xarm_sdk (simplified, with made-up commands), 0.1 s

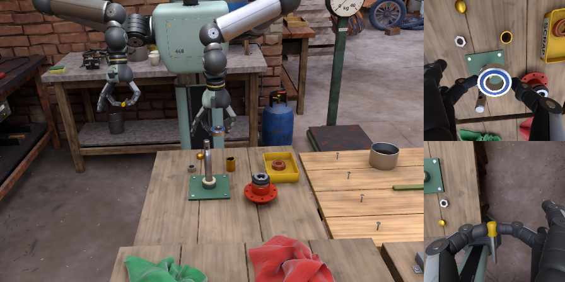R 437 -245 1040, 28 0 -96, -1 -100 0, 8, tips 0 -17 129, 23 78 145, 0 9 130, -23 78 145. L 527 85 980, -1 0 -100, 23 97 0, 46, tips 0 33 145, 23 -77 145, 0 -31 146, -23 -81 144. Base. Camera 1661 84 1544, -88 -2 -47, 1 100 -5
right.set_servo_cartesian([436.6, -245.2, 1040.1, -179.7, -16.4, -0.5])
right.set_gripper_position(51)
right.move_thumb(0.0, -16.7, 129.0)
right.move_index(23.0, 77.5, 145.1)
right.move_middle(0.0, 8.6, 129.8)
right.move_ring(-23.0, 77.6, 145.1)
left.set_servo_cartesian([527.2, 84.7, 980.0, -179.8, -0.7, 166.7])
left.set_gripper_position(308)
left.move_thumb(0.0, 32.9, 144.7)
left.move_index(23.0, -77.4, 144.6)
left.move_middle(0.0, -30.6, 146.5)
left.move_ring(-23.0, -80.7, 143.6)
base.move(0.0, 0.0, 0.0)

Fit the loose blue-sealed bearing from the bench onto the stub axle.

right.set_servo_cartesian([436.6, -245.3, 1040.4, -179.7, -16.4, -0.4])
right.set_gripper_position(0)
right.move_thumb(0.0, -6.8, 123.1)
right.move_index(23.0, 78.3, 145.1)
right.move_middle(0.0, -5.5, 121.5)
right.move_ring(-23.0, 78.3, 145.1)
left.set_servo_cartesian([565.6, 61.8, 1007.3, -180.1, -0.2, 166.7])
left.set_gripper_position(210)
left.move_thumb(0.0, 23.7, 143.1)
left.move_index(23.0, -77.5, 144.5)
left.move_middle(0.0, -16.3, 142.9)
left.move_ring(-23.0, -78.0, 145.2)
base.move(-0.1, 0.0, 0.0)
